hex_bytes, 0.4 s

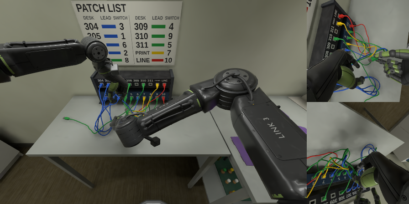R -115 395 352, -2 18 98, -59 79 -16, 1, tips 16 36 124, 17 59 125, 7 45 63, -10 43 56, -22 42 51. L -167 338 395, -30 93 -23, -65 -37 -66, 16, tips 15 -25 125, 15 -68 125, 6 -44 74, -10 -40 66, -22 -39 60. Base. Head 0 42. Camera 1349, 0 67 75, 100 0 0

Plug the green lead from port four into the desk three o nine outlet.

7496A094D73A981AC5FFF800800800800800800800800800800800800800800800493A9686D9025B573DD53800800800800800800800800800800800800800800800800800800800800
